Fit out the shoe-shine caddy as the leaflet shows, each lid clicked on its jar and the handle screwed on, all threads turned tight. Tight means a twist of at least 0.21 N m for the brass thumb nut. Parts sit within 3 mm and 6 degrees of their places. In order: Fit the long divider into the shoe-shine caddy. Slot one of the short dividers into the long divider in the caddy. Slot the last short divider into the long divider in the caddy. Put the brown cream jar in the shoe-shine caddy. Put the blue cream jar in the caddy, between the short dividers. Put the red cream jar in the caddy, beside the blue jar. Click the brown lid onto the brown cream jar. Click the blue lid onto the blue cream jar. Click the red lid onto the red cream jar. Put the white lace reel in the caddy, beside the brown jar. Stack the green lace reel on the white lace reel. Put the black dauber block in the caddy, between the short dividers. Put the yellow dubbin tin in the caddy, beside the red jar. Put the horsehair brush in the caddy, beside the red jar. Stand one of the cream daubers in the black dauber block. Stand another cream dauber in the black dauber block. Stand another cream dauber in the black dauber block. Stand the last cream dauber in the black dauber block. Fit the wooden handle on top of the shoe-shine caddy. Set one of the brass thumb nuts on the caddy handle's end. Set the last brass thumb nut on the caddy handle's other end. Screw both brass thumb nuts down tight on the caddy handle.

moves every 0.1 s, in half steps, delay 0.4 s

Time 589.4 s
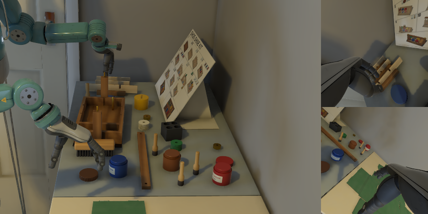C525 R455659508500600500600500507096t515488623i524605624m506606625e363609480 L457673708499600500488500401021t515471624i523435625m506435625e380623680

L500502503
hold
L500500500500500500500
L500510500
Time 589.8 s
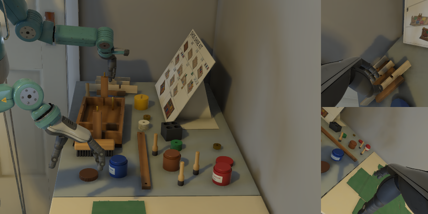C525 R455659508500600500600500507096t515488623i524605624m506606625e363609480 L459681718499600500499500400021t515471624i523435625m506435625e387620680

L502530499
L502542499
L502542499
L500532497
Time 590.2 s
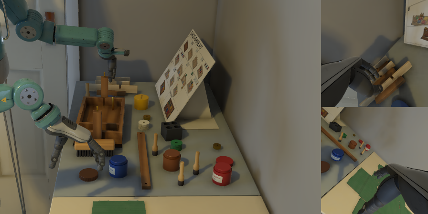C525 R455659508500600500600500507096t515488623i524605624m506606625e363609480 L459681718500600500499500400021t515471624i523435625m506435625e387620680

L499516498
hold
hold
L500500500t500497500i500502500m500502500
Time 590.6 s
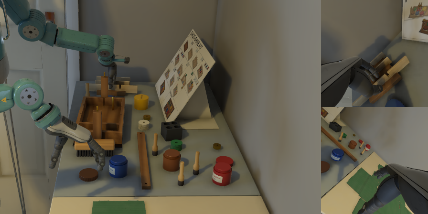C525 R455659508500600500600500507096t515488623i524605624m506606625e363609480 L459690718499600500499500400021t515471624i523435625m506435625e390619679

Lt500495500i500505500m500505500
Lt500495500i500505500
Lt500495500i500506500m500505500
Lt500496500i500506500m500505500
Lt500496500i500506500m500505500
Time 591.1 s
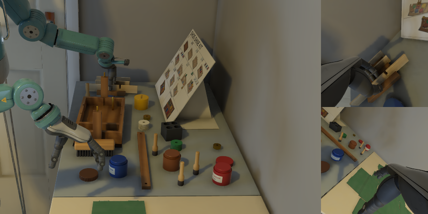C525 R455659508500600500600500507096t515488623i524605624m506606625e363609480 L459691718500600500499500400019t515470624i523436626m506436625e391619678

Lt500496500i500506500m500505500
Li500503500m500505500
Lt500499500m500501500
Lt501494498i499504498m500501499
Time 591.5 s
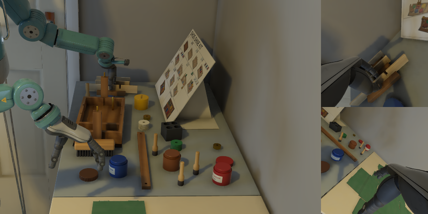C525 R455659508500600500600500507096t515488623i524605624m506606625e363609480 L459691718500600500499500400006t515464624i524443626m506442625e391619678

Lt501489496i499506497m500503497
Lt501486495i498507497m500505497
L500498500t501488496
L499478498500502500500
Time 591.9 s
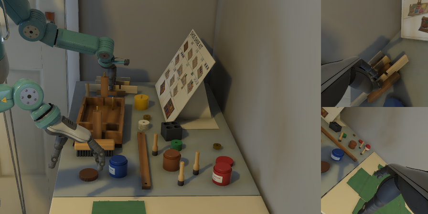C525 R455659508500600500600500507096t515488623i524605624m506606625e363609480 L459691718500600500499500400004t515464625i524446626m506445626e391619678

L496454495500504500500
L483434481500514497500e443518524
L466422463499526498500
L458420452500534500500
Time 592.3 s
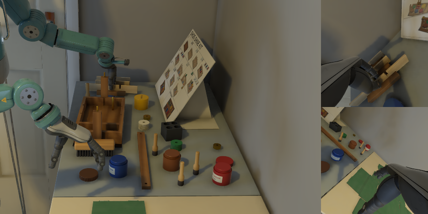C525 R455659508500600500600500507096t515488623i524605624m506606625e363609480 L459690718499600500499500400001t515462624i524446626m506445625e391619678

L459420446500536500500
L463422445500538500500
L466422445498538501500
L472424446498536501500e465490529
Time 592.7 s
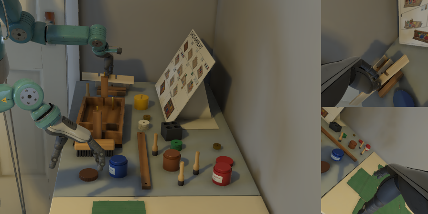C525 R455659508500600500600500507096t515488623i524605624m506606625e363609480 L455675712501600500486500401001t515462624i523446626m506445625e379622682

L476426445500536500500
L482444443500538500500
L488466444500538500500
L492488446500538500500
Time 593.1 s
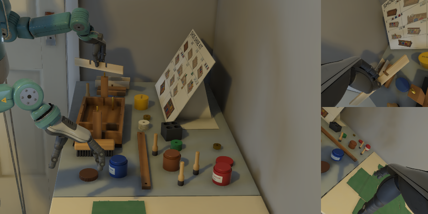C525 R455659508500600500600500507096t515488623i524605624m506606625e363609480 L447658701502600500460501409001t515462624i523446626m506445625e365623687

L495502444500538500500
L499508446500536500500
L503508445500536500500
L510506444500536500500
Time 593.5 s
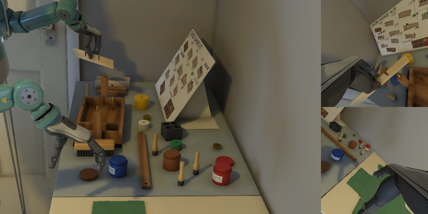C525 R455659508500600500600500507096t515488623i524605624m506606625e363609480 L443648689502600501436502423001t515462624i523446626m506445625e360621692

L515506443500536500500
L518506444499538498500e513494507
L520506444500538497500e518494507
L526506445500536497500e526498501
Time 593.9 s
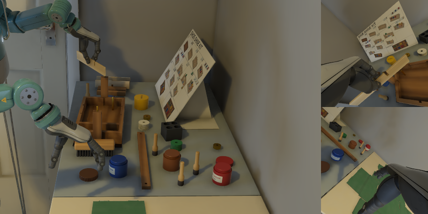C525 R455659508500600500600500507096t515488623i524605624m506606625e363609480 L443649678502600501419502441001t515462624i523446626m506445625e357621693

L530508444500536500500
L534510446500536500500
L535516451500532497500
L528542461500524497500
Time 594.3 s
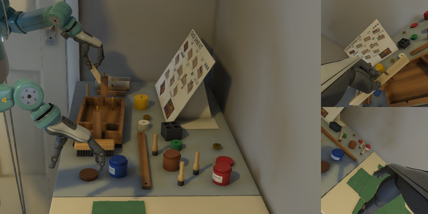C525 R455659508500600500600500507096t515488623i524605624m506606625e363609480 L447651665504600501405504468001t515462624i523446626m506445625e360620694

L518574474500516500500
L509592488500508500500
L500596497
L498580501
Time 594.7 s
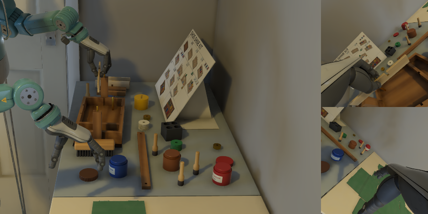C525 R455659508500600500600500507096t515488623i524605624m506606625e363609480 L455654653504600501400504493001t515462624i523446626m506445625e367620692

L498558501
L498530501
L498510501
hold
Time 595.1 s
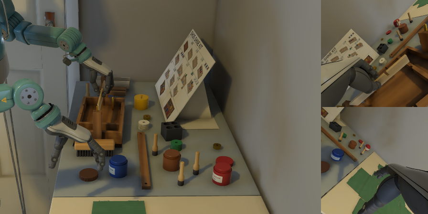C525 R455659508500600500600500507096t515488623i524605624m506606625e363609480 L456671651504600501400504498001t515462624i523446626m506445625e367623688

L500500500
hold
L502502499500500503500
L503504500498498504500
L503504500499496506500
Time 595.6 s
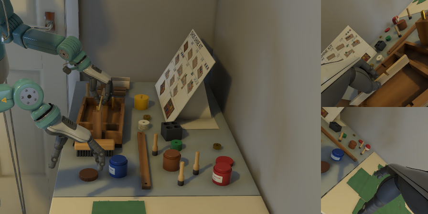C525 R455659508500600500600500507096t515488623i524605624m506606625e363609480 L456679651504600501400504498001t515462624i523446626m506445625e366624686

L503504500499496506500
hold
hold
hold
hold
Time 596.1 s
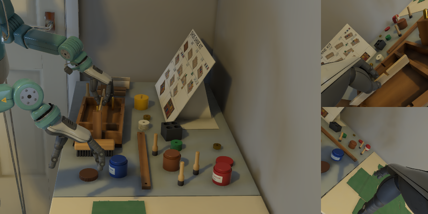C525 R455659508500600500600500507096t515488623i524605624m506606625e363609480 L456679651502600500400502496001t515462624i523446626m506445625e367624685

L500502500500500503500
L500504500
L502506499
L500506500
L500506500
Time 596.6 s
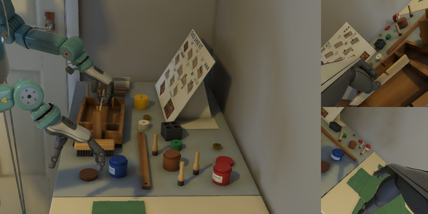C525 R455659508500600500600500507096t515488623i524605624m506606625e363609480 L457680651500600500400500495001t515462624i523446626m506445625e368624684

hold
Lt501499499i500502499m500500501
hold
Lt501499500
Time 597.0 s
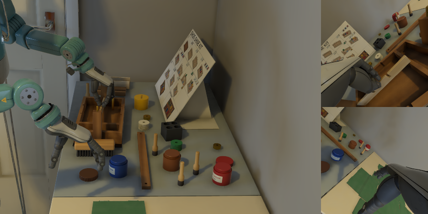C525 R455659508500600500600500507096t515488623i524605624m506606625e363609480 L457681651499600499400499495000t515458623i523448625m506448624e368624684

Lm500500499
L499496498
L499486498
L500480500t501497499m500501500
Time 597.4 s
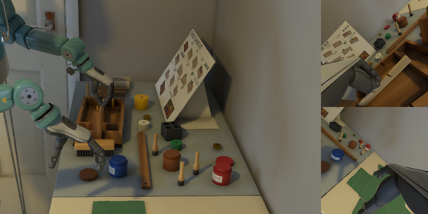C525 R455659508500600500600500507096t515488623i524605624m506606625e363609480 L457681651499600499400499495000t515458622i523449625m506448625e368624684

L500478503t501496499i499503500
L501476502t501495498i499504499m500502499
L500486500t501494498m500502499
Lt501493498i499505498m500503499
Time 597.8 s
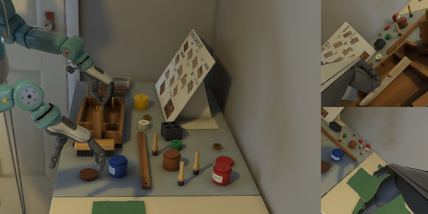C525 R455659508500600500600500507096t515488623i524605624m506606625e363609480 L457679651499600499400499495000t515458623i523449625m506447624e368624684

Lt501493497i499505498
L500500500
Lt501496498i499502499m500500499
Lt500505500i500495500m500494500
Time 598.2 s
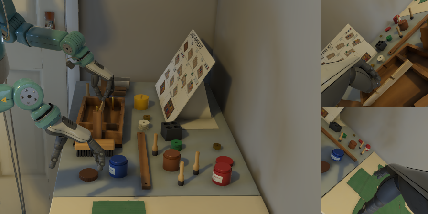C525 R455659508500600500600500507096t515488623i524605624m506606625e363609480 L457675651499600499400499495000t515457623i523449625m506448624e369624686

Lt500512501i502488500m500488501
Lt500514502i501488501m500488502
hold
Li499496500
Lm500499500
hold
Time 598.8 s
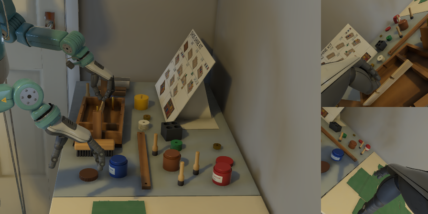C525 R455659508500600500600500507096t515488623i524605624m506606625e363609480 L457675651499600499400499495003t515461623i524444625m507443624e368624686

L498504501494502499500
L497506502489502498500
L496510505486502498500
L496510505486504498500
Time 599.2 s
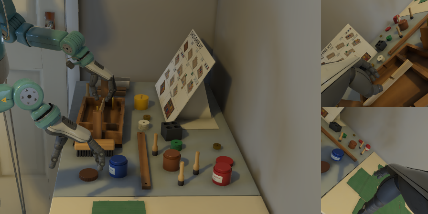C525 R455659508500600500600500507096t515488623i524605624m506606625e363609480 L457675651499600499400499495021t515471624i524436625m507435626e368624686

L498516504486504498500
L498522501487502500500
L499530498
L499534496497500500500
